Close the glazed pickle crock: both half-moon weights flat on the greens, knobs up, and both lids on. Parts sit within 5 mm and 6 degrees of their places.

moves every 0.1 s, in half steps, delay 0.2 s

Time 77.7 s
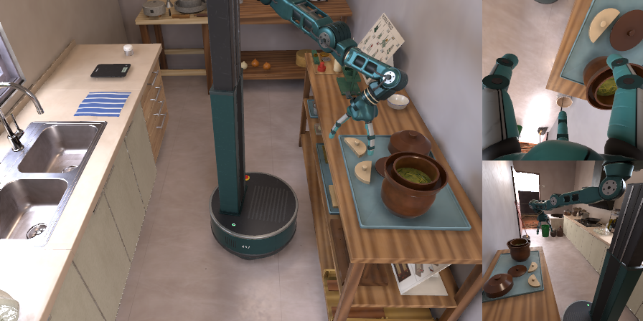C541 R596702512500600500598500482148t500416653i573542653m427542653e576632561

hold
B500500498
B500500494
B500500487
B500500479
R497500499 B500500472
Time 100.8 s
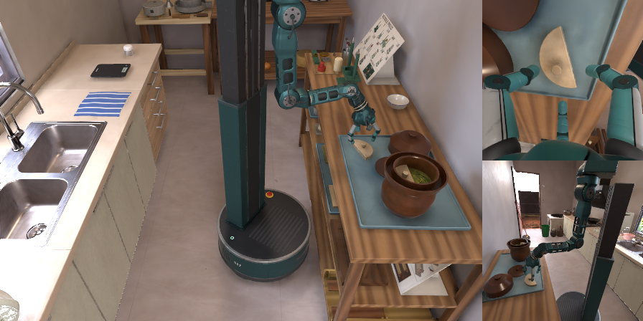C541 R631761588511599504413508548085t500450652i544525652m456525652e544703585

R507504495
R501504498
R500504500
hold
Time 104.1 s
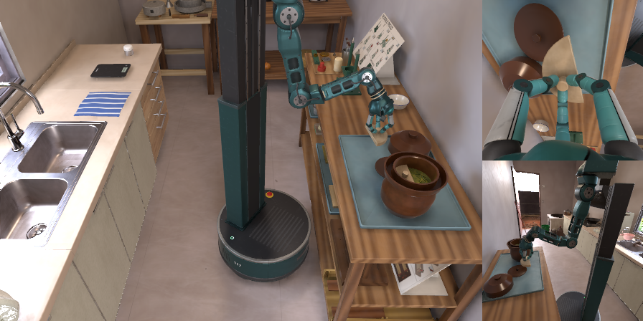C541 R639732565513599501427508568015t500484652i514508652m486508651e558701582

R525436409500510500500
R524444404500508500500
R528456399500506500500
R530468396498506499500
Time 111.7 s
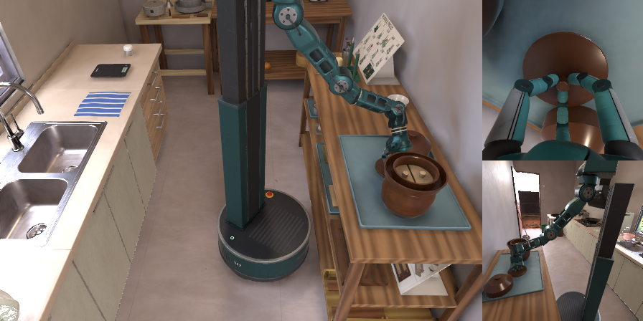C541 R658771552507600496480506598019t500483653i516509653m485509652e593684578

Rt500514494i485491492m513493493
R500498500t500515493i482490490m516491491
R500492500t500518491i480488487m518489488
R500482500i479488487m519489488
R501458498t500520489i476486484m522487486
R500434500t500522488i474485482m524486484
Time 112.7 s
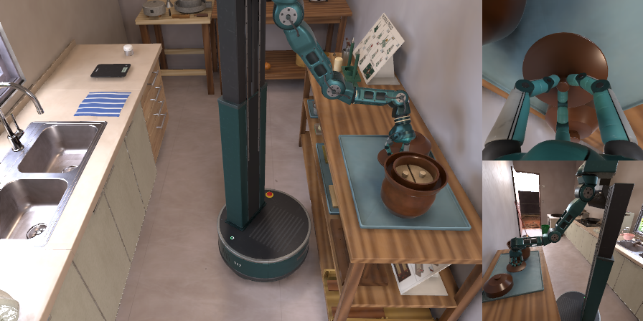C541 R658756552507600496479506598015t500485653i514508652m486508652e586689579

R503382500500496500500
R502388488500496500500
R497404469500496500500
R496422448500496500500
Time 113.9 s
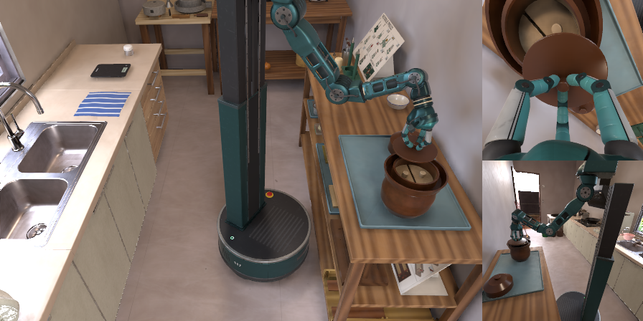C541 R654717513508600497470505595015t500485653i514508652m486508652e588683559

R493504451
R494502472
R496504489
R500504497
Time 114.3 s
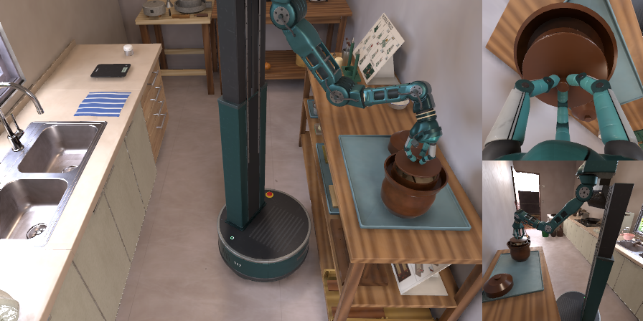C541 R652719501508600497469505595015t500485653i514508652m486508652e588681554

R499502502
R499498502
hold
hold
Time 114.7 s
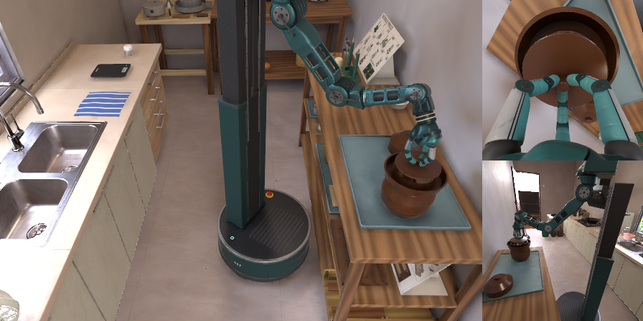C541 R652721501508600496470506595015t500485653i514508652m486508652e588681553

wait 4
R500502503500500503500
R502510504499500504500
R502518504499500504500
R502522501
R500516500
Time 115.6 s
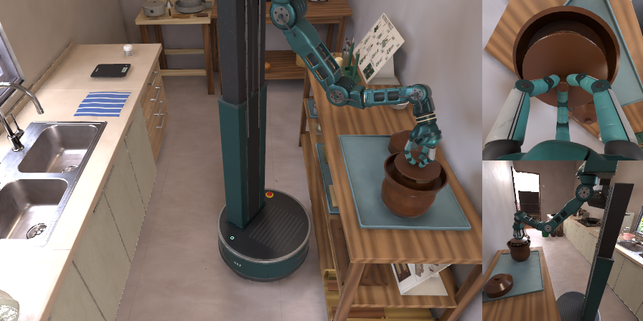C541 R652723501506600496469506595015t500485653i514508652m486508652e588681554

R499508502
hold
hold
Rt500512494i485491491m514492492
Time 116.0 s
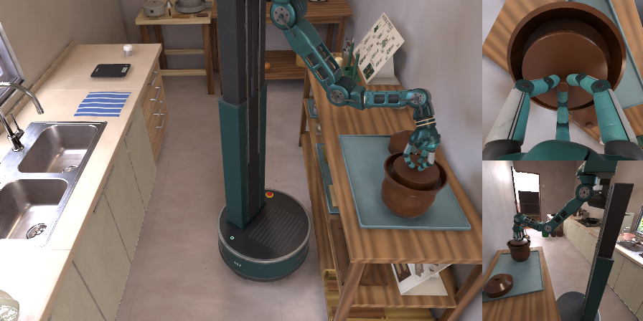C541 R652726501505600496469505595015t500485652i514508652m486508652e588681554

R500498500t500501500i499500500m501500500
R500496500t500499500i501500500m499500500
R500494500t500499500i501501500m499501500
R499486502t500498499i501501499m499501499
R502476507t500498499i502501499m498501499
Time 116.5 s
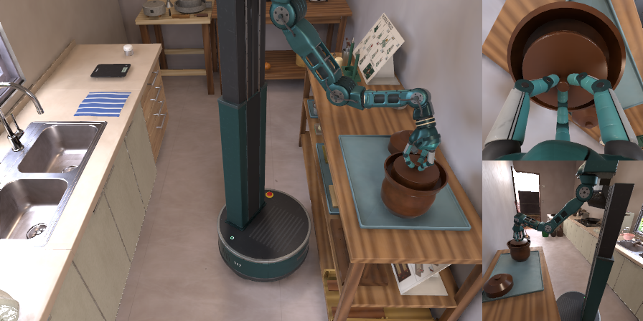C541 R652726501505600496469505595019t500484653i516509653m485509652e588681554

R508468522500496500500t500490499i507504500m493504500
R516468541500490500500t500486500i511506500m488507501
R524482566500486503500t500483500i514508500m484509501
R533498586500482503500t500483500i516509500m483510500
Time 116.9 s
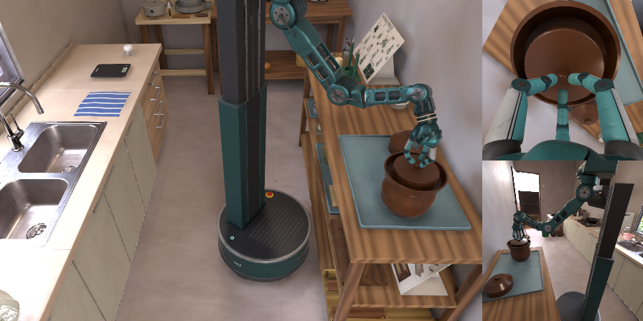C541 R654720504506600496468506594029t500477652i520512652m481511652e589681556

R536514596500482500500t500483500i516510500m483510500
R536524599500480500500t500482500i517510500m483510500
R537530597500478500500t500482500i517510500m483510500
R536534596500474500500i512507500m489506500
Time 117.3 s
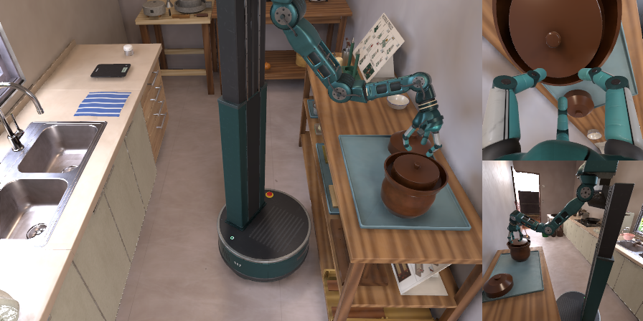C541 R660720520505600496457506590067t500458652i535520653m464521652e591682562

R534538595500468500500
R535538590500464500500
R531534582498464499500
R528532577498464499500
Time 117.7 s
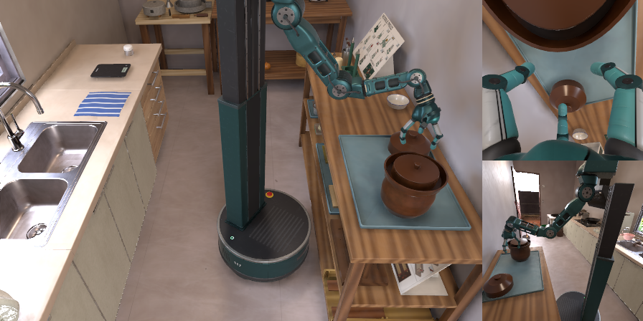C541 R668728543506600497438506578103t500441652i552530653m448530653e591685573

R526532570500464500500
R525530567500464497500
R525530567500462497500
R524532569498462499500
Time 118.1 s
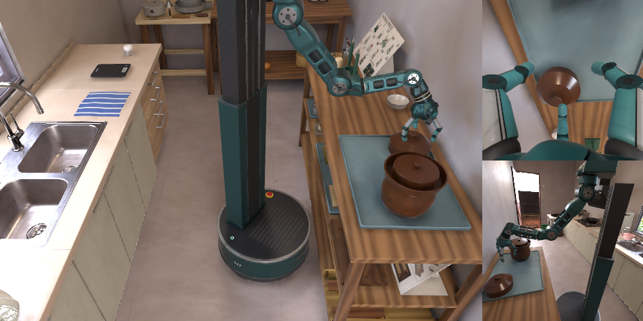C541 R674734557506600497421506561103t500441652i552530653m448530653e591685578

R526532570498464499500
R526534573498466499500
R525530567498474499500
R521526556498480499500
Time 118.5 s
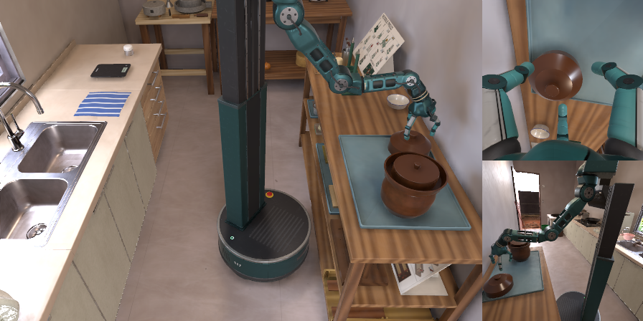C541 R679741572507600498408508537103t500441652i552530653m448530653e593684582

R515518538501488498500
R508512525501494498500
R504508511
R500508503500498500500
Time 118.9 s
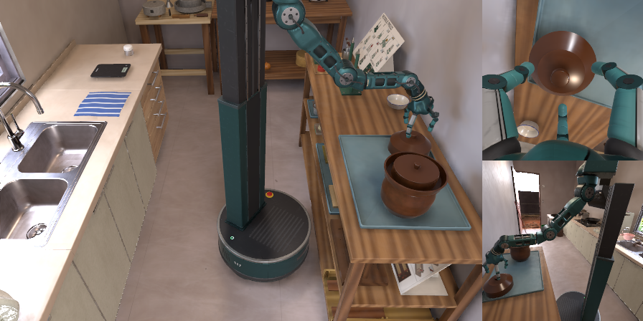C541 R684747585508600498403508522103t500441652i552530653m448530653e598680587

hold
hold
hold
R500500500
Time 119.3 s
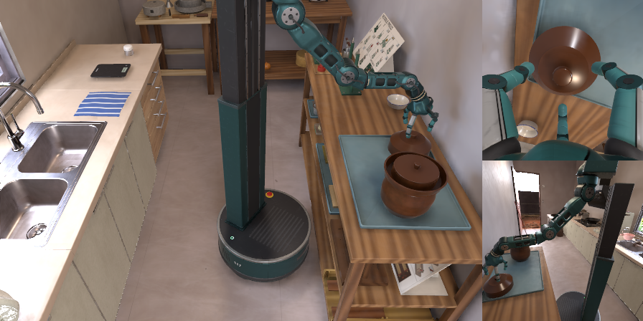C541 R685748585508600498403508521103t500441652i552530653m448530653e598679587

R500502500t500504500i498499500m502499500
R503510500t500510500i493496500m507496500
R503520500t500512500i490494500m510494500
R503528500i490494500m510494500
R502532501501500498500t500508500i490494500m510494500
R500526500t500511500i490494500m510494500
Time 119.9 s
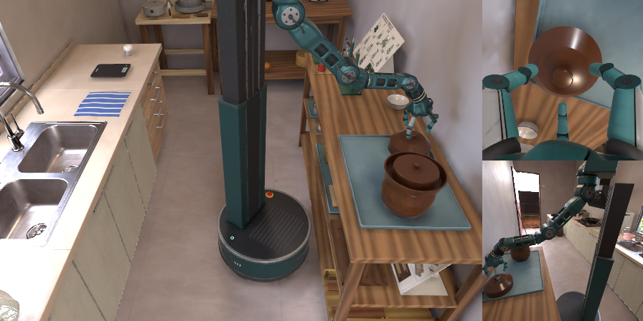C541 R685751585508600498403508521086t500451653i545526653m455526653e600677587

R500516500t500512500i490494500m510494500
Rt500512500i489494500m511494500
Rt500512500i489494500m511494500
R500502500t500512500i489494500m511494500
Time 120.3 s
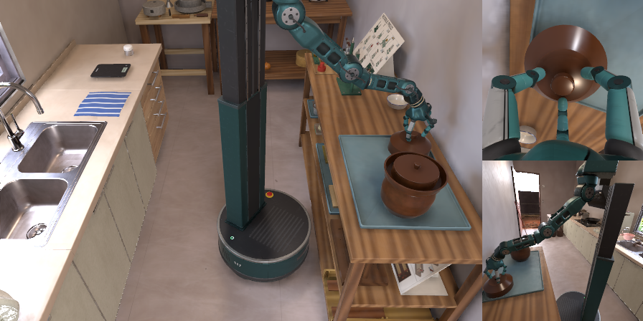C541 R685756585508600499403509521060t500463653i534520653m466519653e602675587

Rt500502500i495497500m504497500
Rt500507498i490494497m509495497
Rt500515494i481489491m519489491
Rt500524489i472484483m528484483
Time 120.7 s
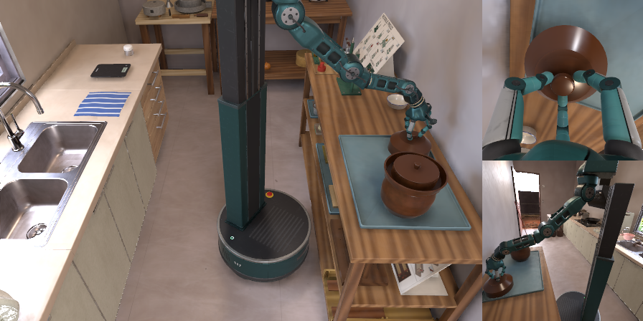C541 R685756585509600498403509521039t500473653i525514653m476514653e602675587

Ri472484483m528484483
Rt500522489
R498494499
R498486496500502500500i473485484
